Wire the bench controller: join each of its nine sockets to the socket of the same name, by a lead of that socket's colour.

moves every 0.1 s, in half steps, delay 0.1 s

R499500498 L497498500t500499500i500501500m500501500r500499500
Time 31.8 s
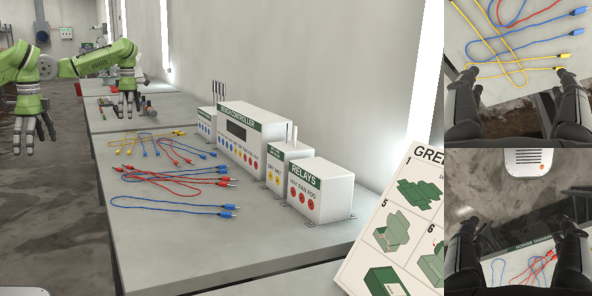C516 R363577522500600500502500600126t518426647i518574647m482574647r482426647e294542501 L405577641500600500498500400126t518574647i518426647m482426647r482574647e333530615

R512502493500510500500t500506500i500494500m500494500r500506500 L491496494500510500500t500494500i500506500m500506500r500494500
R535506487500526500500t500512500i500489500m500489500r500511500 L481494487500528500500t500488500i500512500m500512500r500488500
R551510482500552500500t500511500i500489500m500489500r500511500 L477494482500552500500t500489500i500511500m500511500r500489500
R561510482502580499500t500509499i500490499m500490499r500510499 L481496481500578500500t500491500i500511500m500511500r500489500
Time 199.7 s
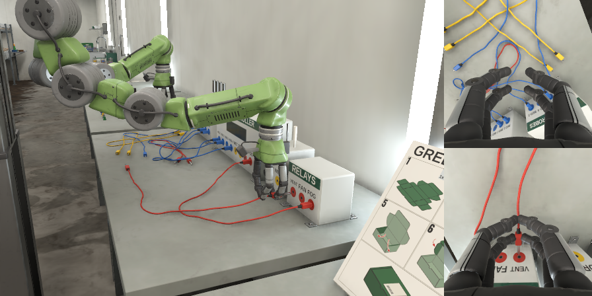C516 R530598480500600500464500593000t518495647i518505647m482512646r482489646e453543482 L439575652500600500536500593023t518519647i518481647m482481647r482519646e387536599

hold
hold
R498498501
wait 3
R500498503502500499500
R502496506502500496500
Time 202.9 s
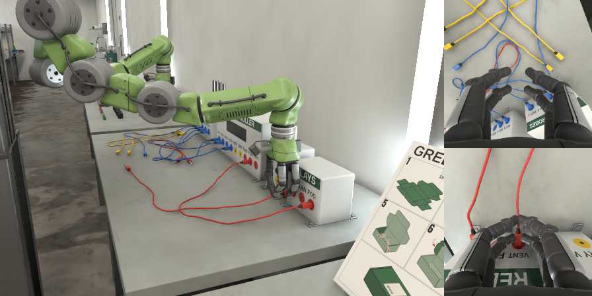C516 R539598483502600501464500593000t519496646i518505647m482511645r482489646e460539484 L439575652500600500536500593023t518519647i518481647m482481647r482519646e387536600

R500496503t500532476i500454460m500457467r500544466
Rt500514490i500475482m500475486r500525485
R501496504500500500500t500490499i500506497m500502499r500498499
Rt500482501i500518500m500512501r500488501
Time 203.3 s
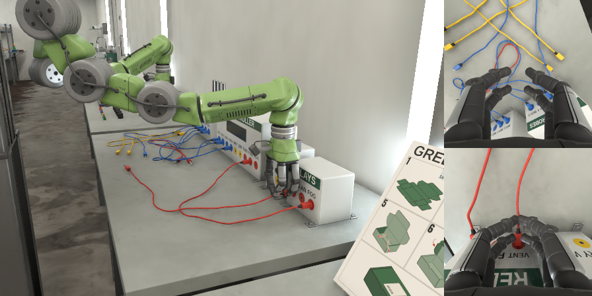C516 R539598483502600501464500593000t518495646i518505647m482511645r482489646e461539484 L439575652500600500536500593023t518519647i518481647m482481647r482519646e387536600

R501492502t500481501i500522501m500514501r500487501
R494488499t500489501r500489501
R472472496t500497500i500506500m500504500r500496500
R446460494500498500500t500501500i500500501
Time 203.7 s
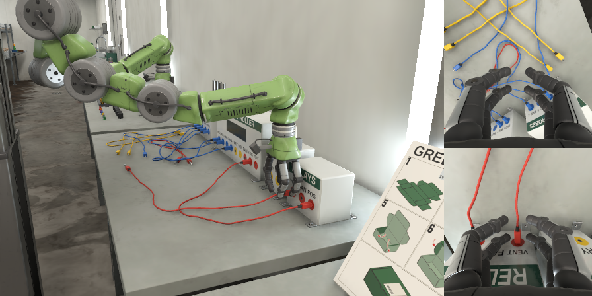C516 R539597484502600501464500593031t518476646i518523646m482523646r482476647e461538484 L439575652500600500536500593023t518519647i518481647m482481647r482519646e387536600

R419458512500488500500m500499500r500501500
R397470535500476500500r500501500
R390484553500464503500
R392496562500456503500
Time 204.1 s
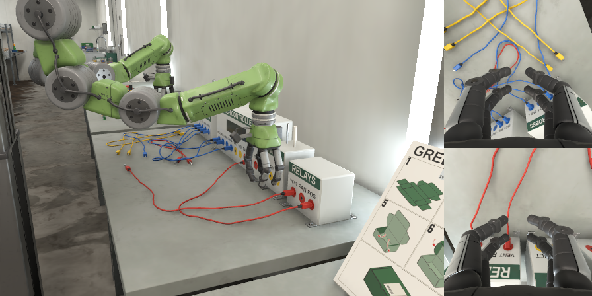C516 R524590487503600501456500590031t518476647i518524647m482524646r482476646e447543485 L439575652500600500536500593023t518519647i518481647m482481647r482519646e387536599

R395504567500452503500
R395506567500450503500
R395504564500450503500
R395504564500450503500
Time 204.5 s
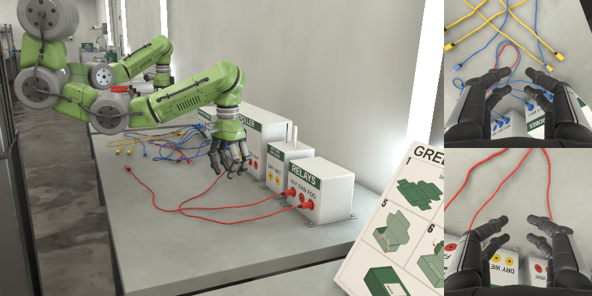C516 R502589500502600501429501571031t518477646i518523647m482524646r482476646e427548488 L439575652500600500536500593023t518519647i518481647m482481647r482519646e387536600

R395504567500450503500
R396504568500450503500
R396504568500450503500e435494488
R396504568502450503500e443494482
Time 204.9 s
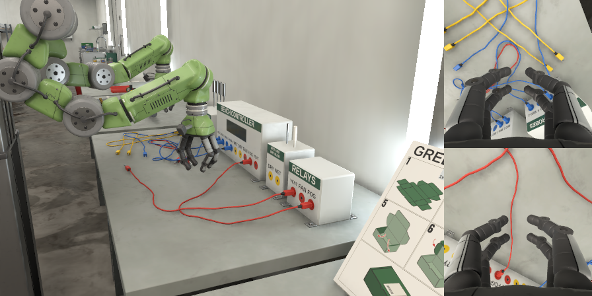C516 R481590514502600500409501541031t518477646i518523647m482524646r482476646e410549488 L439575652500600500536500593023t518519647i518481647m482481647r482519646e387536600

R397504570502452503500e453498480
R397506570501452502500e463500480
R397504570501450502500
R397504570501450502500
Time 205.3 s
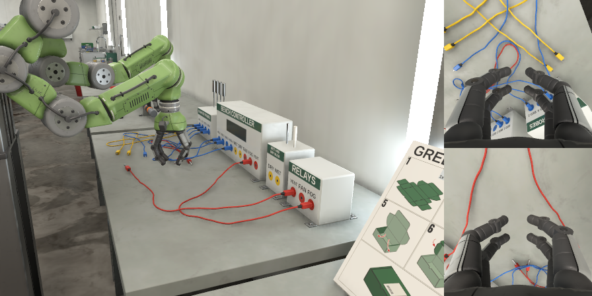C516 R459591529501600500400501507031t518477646i518523647m482524646r482476646e400548484 L439575652500600500536500593023t518519647i518481647m482481647r482519646e387535600

R396506571500450503500
R397510570500452503500
R404518565501454502500
R412524559501458502500
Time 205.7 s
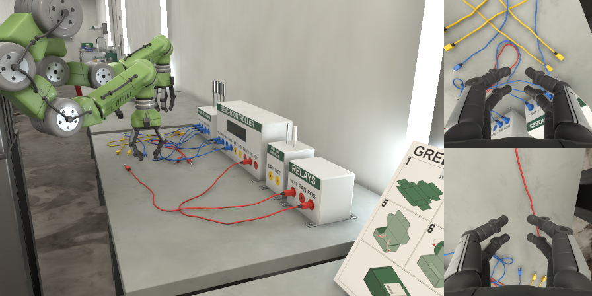C516 R438592544501600499404500472031t518477646i518523647m482524646r482476646e398548481 L439575652500600500536500593023t518519647i518481647m482481647r482519646e387535600

R429526545501470502500
R450524529501482502500
R472514516
R489506505
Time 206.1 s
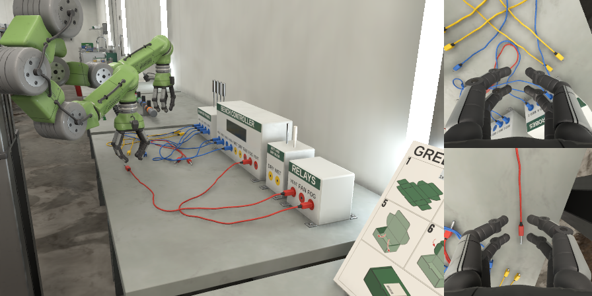C516 R424597554501600499413500451031t518477646i518523647m482524646r482476646e400551483 L439575652500600500536500593023t518519647i518481647m482481647r482519646e387535600

hold
hold
hold
hold
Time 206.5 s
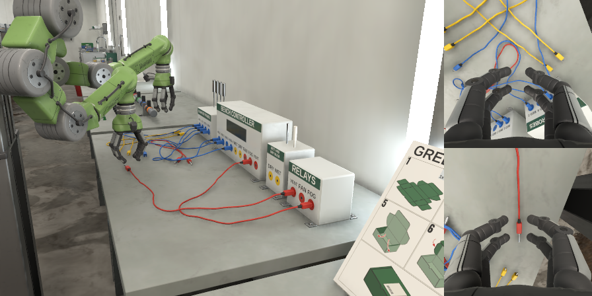C516 R423598555500600500413500451031t518477646i518523647m482524646r482476646e400552484 L439575652500600500536500593023t518519647i518481647m482481647r482519646e387535600

hold
R499500496
hold
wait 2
R498522494t500505500i500494499m500496500r500505500
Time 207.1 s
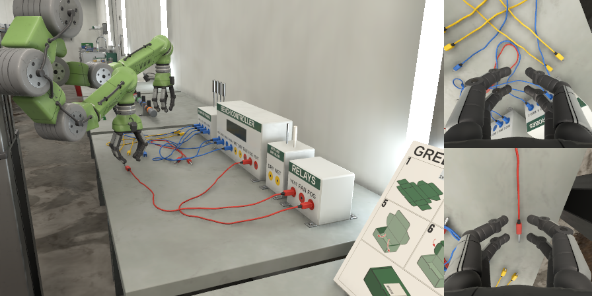C516 R423598555500600500413500451031t518477646i518523647m482524646r482476646e400552483 L439575652500600500536500593023t518519647i518481647m482481647r482519646e387535600

R497546490502502499500
R499548491t500505500i500494500m500496500r500505500
R498534494501502502500t500505500i500496500m500496500r500505500
R499516498t500505500i500496500m500496500r500505500
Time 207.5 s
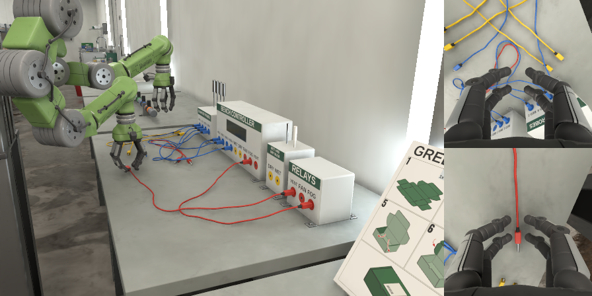C516 R422606554500600500413500451019t518482646i518517647m482519646r482481646e399555481 L439575652500600500536500593023t518519647i518481647m482481647r482519646e387535600

Rt500505500i500495500m500496500r500505500
Rt500505500i500495500m500496500r500505500
Rt500505500i500495500m500496500r500505500
Rt500505500i500495500m500496500r500505500
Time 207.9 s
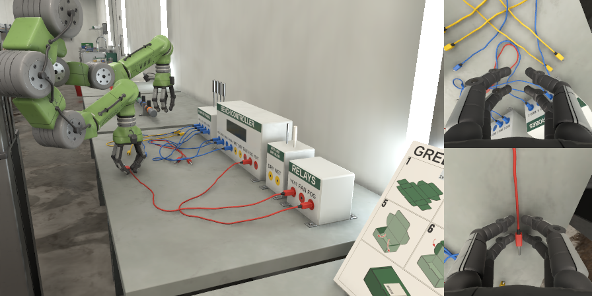C516 R422608554499600500412500452007t518489646i518512647m482515646r482487647e399556481 L439575652500600500536500593023t518519647i518481647m482481647r482519646e387535600

Rt500505500i500495500m500501500r500501500
Rt500505500i500495500m500501500r500500499
Rt500505500i500495500
Rt500506500i500494500
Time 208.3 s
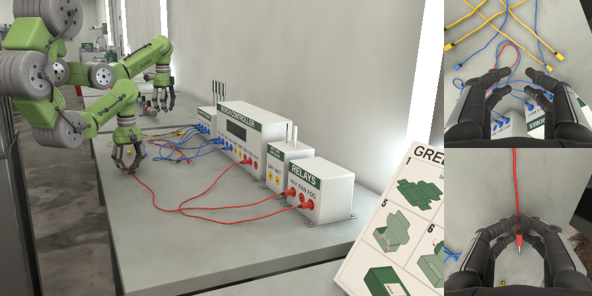C516 R422608554499600500412500452000t518493647i518508647m482516647r482488647e399556481 L439575652500600500536500593023t518519647i518481647m482481647r482519646e387535600

Rt500506499i500492499
R499498498t500506497i500492496m500494498r500505498
R500492497t500514492i500480489m500482493r500517493
R506468495500502500500t500521488i500470482m500473487r500526487
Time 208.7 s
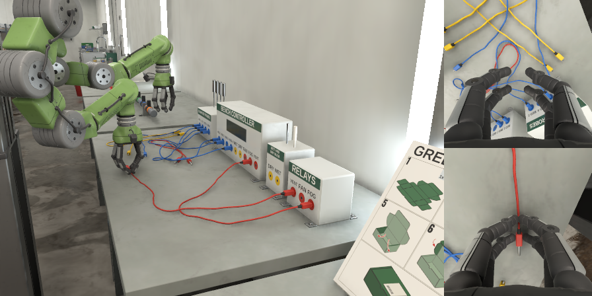C516 R422607554499600500412500452000t518495648i518508648m482514646r482489646e399556481 L439575652500600500536500593023t518519647i518481647m482481647r482519646e387535600

R519440491500508500500t500523487i500467480m500471485r500528485
R549430482500528500500
R576438469499550498500
R596462462499564498500
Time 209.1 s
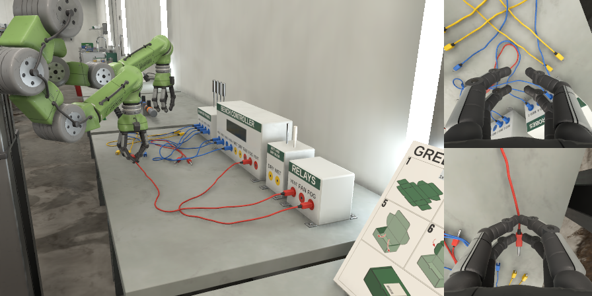C516 R430596551499600501407500465000t518496647i518507648m482513646r482490645e399552482 L439575652500600500536500593023t518519647i518481647m482481647r482519646e387535600

R607484459500568500500
R612498460500570500500
R612502460499572498500
R612502460499572498500
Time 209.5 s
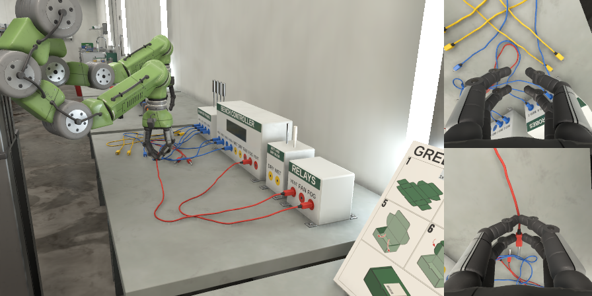C516 R452592543499600501401499514000t518496647i518507648m482513646r482490645e402551487 L439575652500600500536500593023t518519647i518481647m482481647r482519646e387535600

R613500462499570498500
R615500464499570498500
R614502466499572498500
R616504470499572498500e578496530
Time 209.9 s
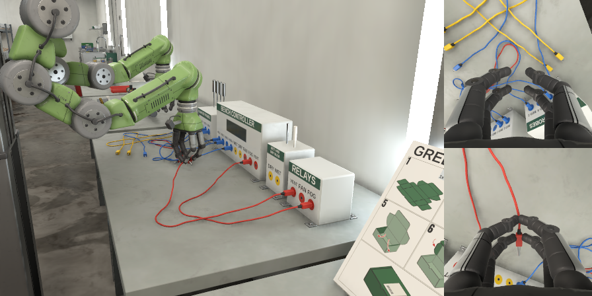C516 R476593536499600501421499561000t518496647i518507648m482513646r482490645e413552493 L439575652500600500536500593023t518519647i518481647m482481647r482519646e387535600

R616506475499568498500e582490524
R609512487499560498500
R599518500499548498500
R576518509500528497500
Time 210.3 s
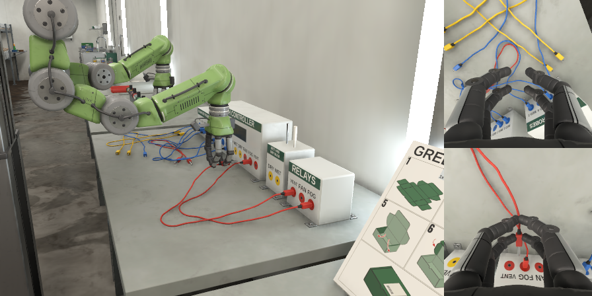C516 R500595532499600500456499590000t518496647i518507648m482513646r482490645e430550499 L439575652500600500536500593023t518519647i518481647m482481647r482519646e387536600

R549516513
R524510510500502497500
hold
hold
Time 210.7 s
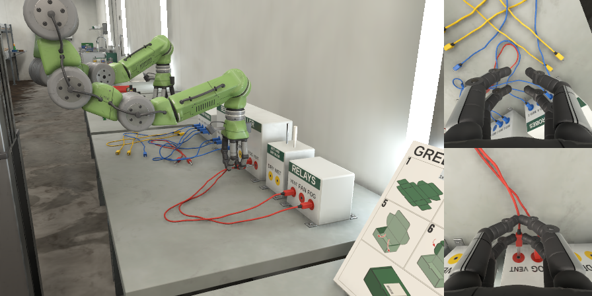C516 R510598534499600500464500593000t518496647i518507648m482513646r482490645e440549502 L439575652500600500536500593023t518519647i518481647m482481647r482519646e387536599

R499498498
hold
hold
hold
hold
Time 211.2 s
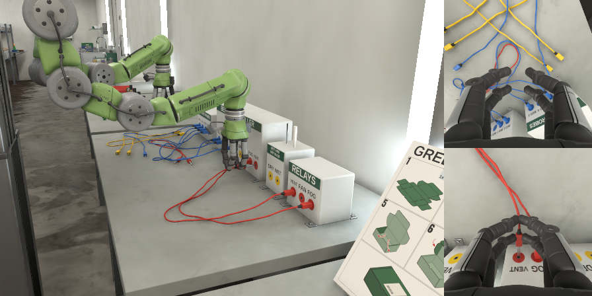C516 R510598534500600500464500593000t518496647i518507648m482513646r482490645e440549502 L439575652500600500536500593023t518519647i518481647m482481647r482519646e387536600

R502498499
R504500499
R506500501
R506500501
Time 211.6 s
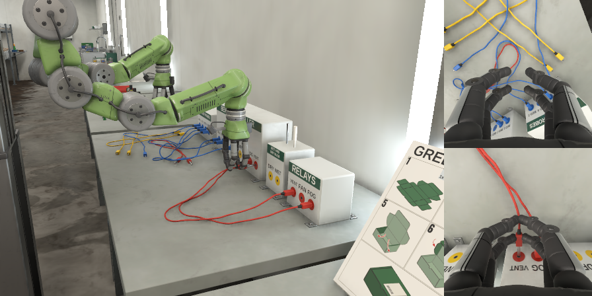C516 R510598534500600500464500593000t518496647i518507648m482513646r482490645e441549503 L439575652500600500536500593023t518519647i518481647m482481647r482519646e387536600

R508498501
R510496500
R507496500500500500500
hold
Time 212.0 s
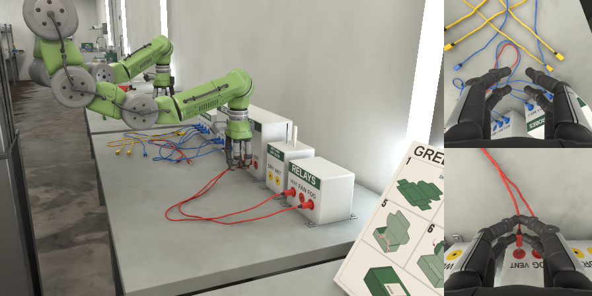C516 R512598534499600500464500593000t518496647i518507648m482513646r482490645e443548503 L439575652500600500536500593023t518519647i518481647m482481647r482519646e387536600

hold
hold
R504498499t500531479i500457467m500460473r500539473
R512498503t500537472i500450455m500452463r500546463
R516498505t500537471i500450454m500452462r500546462
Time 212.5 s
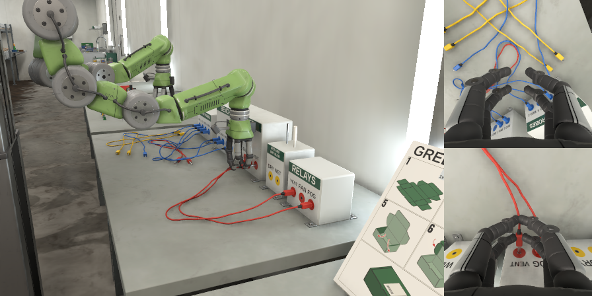C516 R514598535499600500464500593000t518497647i518507648m482513646r482491645e444547504 L439575652500600500536500593023t518519647i518481647m482481647r482519646e387536600

R519496506i500450453m500452461
R519498506r500546462
R519498506t500537471
R523496508
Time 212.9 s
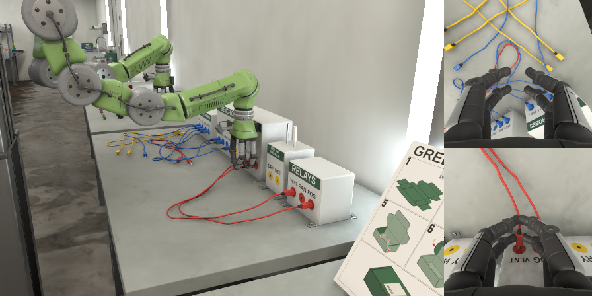C516 R516598536498600500464500593000t518497647i518507647m482513646r482491645e447546505 L439575652500600500536500593023t518519647i518481647m482481647r482519646e387536600

R526498508
R522496506
Rm500452462
R506496501
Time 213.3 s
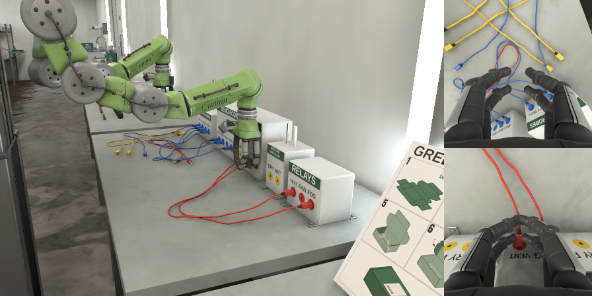C516 R518598537498600500464499593000t518497647i518507647m482513645r482491645e450544506 L438575652500600500536500593023t518519647i518481647m482481647r482519646e387536600

R499496498
R499496498
R499496498
hold
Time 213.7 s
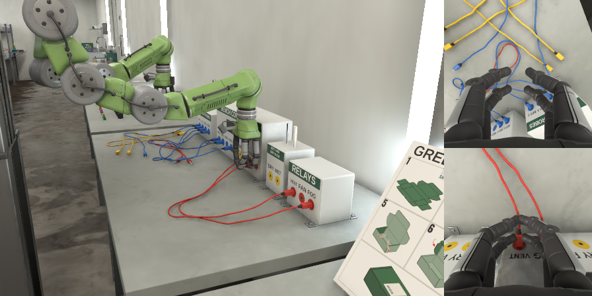C516 R518598537499600500464500593000t518497647i518507647m482513645r482491645e449545506 L439575652500600500536500593023t518519647i518481647m482481647r482519646e387536600

hold
R500496500500500500500t500536471i500450454r500545462
R503496500t500526481i500461469m500462475r500536475
Rt500503494i500487490m500485493r500512493
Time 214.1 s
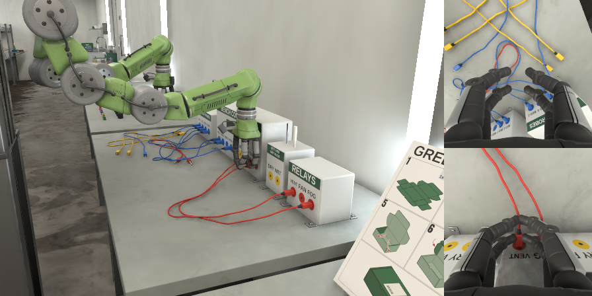C516 R518598537499600500464500593000t518497647i518507647m482513645r482491645e449545506 L439575652500600500536500593023t518519647i518481647m482481647r482519646e387536600

Rt500486500i500510499m500504501r500493501
R502494499t500484501i500514500m500506501r500490501
R496488498t500486502i500517502m500507501r500490502
R476474495t500495501i500508501r500494501
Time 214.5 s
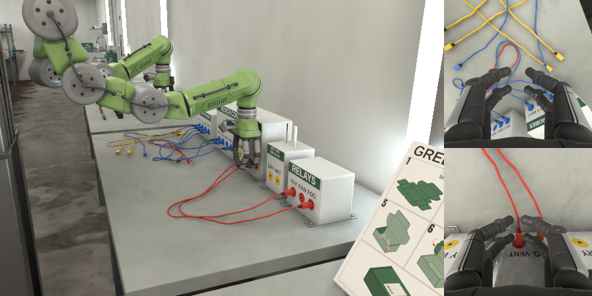C516 R519597537499600500464500593016t518483646i518515646m482517646r482484646e449544506 L439575652500600500536500593023t518519647i518481647m482481647r482519646e387536600

R453460497500504500500i500502500m500501500r500499500
R425462520500522500500t500501500i500499500
R408472547500544500500
R409488569500568500500
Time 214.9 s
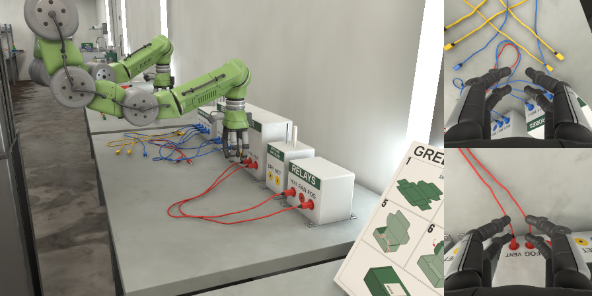C516 R508591539500600500474500597023t518481647i518520646m482519647r482481647e442546505 L439575652500600500536500593023t518519647i518481647m482481647r482519646e387536599

R419500579501584502500
R424508583500592503500
R427508580500594503500
R429510579501594502500
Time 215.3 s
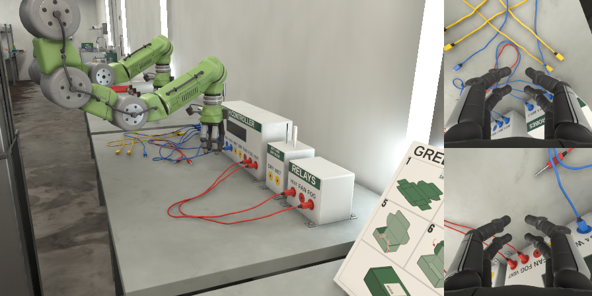C516 R491591556500600500534500594023t518481647i518519646m482519647r482481646e434551510 L439575652500600500536500593023t518519647i518481647m482481647r482519646e387536600

R430512573502592499500
R437514566502588499500
R442516557501580502500
R452516543501558502500
